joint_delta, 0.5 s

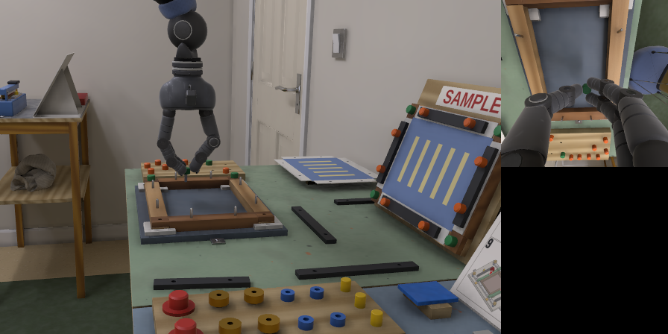R joints 117 17 -122 100 -62 21 -16, 768 -18 95, 1 0 -100, -99 -12 -1, 5, tips 0 -15 177, 15 13 178, -15 13 178. Torso joints 626. Base. Camera 868 -1082 339, 3 97 -23, 100 -2 3

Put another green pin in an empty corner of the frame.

R528604461577500476456495t500503499i500497499m500498499 T499 B500500500
